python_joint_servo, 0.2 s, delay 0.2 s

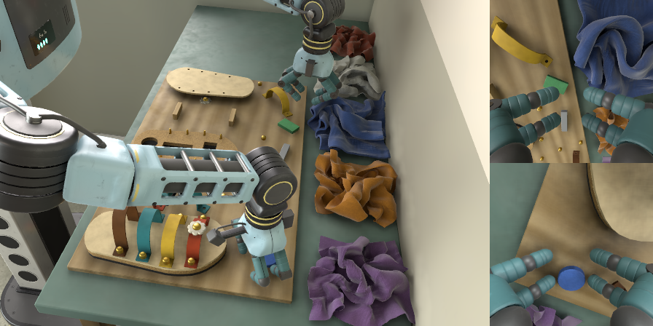R joints 90 39 -112 72 -83 69 92, 558 -264 7, 0 0 -100, -49 87 0, 39, tips 19 -28 112, 19 28 112, -19 28 112, -19 -28 112. L joints 87 13 -92 44 -90 86 20, 620 135 90, 0 -1 -100, 98 -20 0, 25, tips 19 20 110, 19 -21 109, -19 -20 110, -19 20 109. Torso joints 661. Base. Camera 569 -697 663, -7 72 -69, 99 14 4
right.servo_j([1.564, 0.688, -1.956, 1.263, -1.453, 1.197, 1.613])
right.gripper.move(0.039)
right.move_thumb(0.019, -0.028, 0.112)
right.move_index(0.019, 0.028, 0.112)
right.move_middle(-0.019, 0.028, 0.112)
right.move_ring(-0.019, -0.028, 0.112)
left.servo_j([1.519, 0.228, -1.611, 0.774, -1.566, 1.493, 0.341])
left.gripper.move(0.025)
left.move_thumb(0.019, 0.020, 0.110)
left.move_index(0.019, -0.021, 0.109)
left.move_middle(-0.019, -0.020, 0.110)
left.move_ring(-0.019, 0.020, 0.109)
torso.move(0.661)
base.move(0.000, 0.000, 0.000)

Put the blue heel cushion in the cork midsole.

right.servo_j([1.559, 0.685, -1.957, 1.259, -1.454, 1.193, 1.612])
right.gripper.move(0.028)
right.move_thumb(0.019, -0.022, 0.109)
right.move_index(0.019, 0.020, 0.108)
right.move_middle(-0.019, 0.020, 0.108)
right.move_ring(-0.019, -0.020, 0.108)
left.servo_j([1.519, 0.227, -1.611, 0.773, -1.565, 1.493, 0.340])
left.move_middle(-0.019, -0.019, 0.109)
